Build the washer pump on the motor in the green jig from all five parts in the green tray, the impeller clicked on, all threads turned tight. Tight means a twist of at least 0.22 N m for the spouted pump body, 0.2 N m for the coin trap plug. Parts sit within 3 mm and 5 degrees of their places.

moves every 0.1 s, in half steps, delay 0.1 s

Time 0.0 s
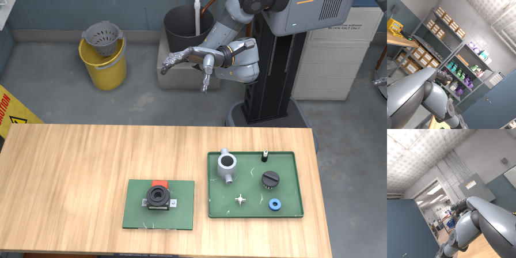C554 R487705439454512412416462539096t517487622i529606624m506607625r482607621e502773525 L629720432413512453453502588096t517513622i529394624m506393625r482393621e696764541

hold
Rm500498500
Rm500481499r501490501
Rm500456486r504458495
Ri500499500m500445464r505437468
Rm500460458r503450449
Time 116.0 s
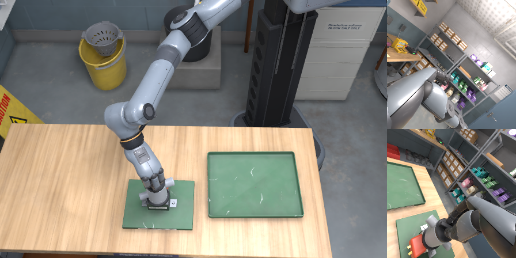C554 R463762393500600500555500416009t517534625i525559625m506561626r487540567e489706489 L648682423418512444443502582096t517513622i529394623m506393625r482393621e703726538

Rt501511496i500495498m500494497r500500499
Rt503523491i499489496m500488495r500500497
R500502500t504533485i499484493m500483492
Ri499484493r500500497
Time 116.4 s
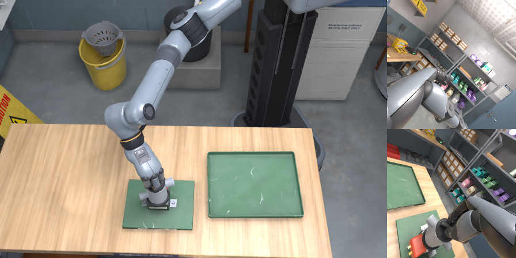C554 R463762394500600500555500416007t516536624i524558625m506560625r487540564e489706489 L648682423418512444443502582096t517513622i529394623m506393625r482393621e703726538

R500500500500504500500t505532485r500500497
R499500499500518500500r500500497
R497500500500536500500r500500497
R497500500500552500500
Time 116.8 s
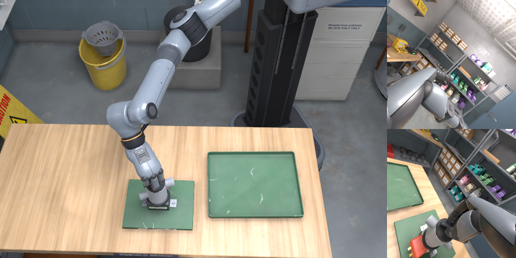C554 R463762394500600500543500410006t516537624i524558625m506560625r487540561e488707493 L648682423418512444443502582096t517513622i529394623m506393625r482393621e703726538

R497502500500564500500r500501497
R499502499500574500500
R499502499500580500500
R499502499499582499500r500501499
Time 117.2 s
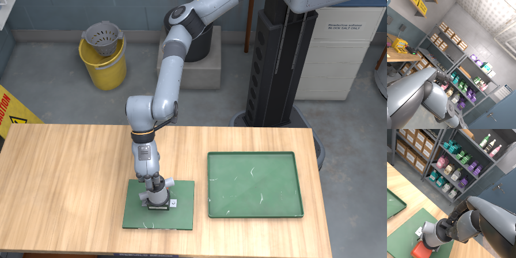C554 R463762394499600501491501400006t516537624i524558625m506560625r487541558e488712503 L648682423418512444443502582096t517513622i529394623m506393625r482393621e703726539

R499502499499576499500
R499502499500562500500
R497502500500550500500
R497500500501546499500
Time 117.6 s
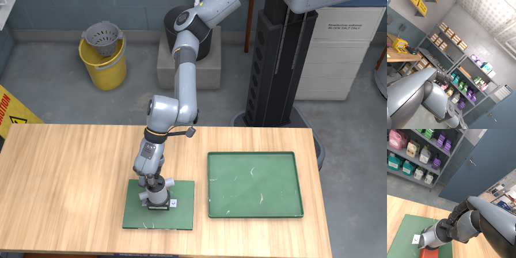C554 R463762393500600500450500414006t514536624i524557624m506561625r487542557e491717504 L648682423418512444443502582096t517513622i529394623m506393625r482393621e703726538

R496500502501546499500
R496502502500546500500
R496502502500546500500
R497502503501546499500
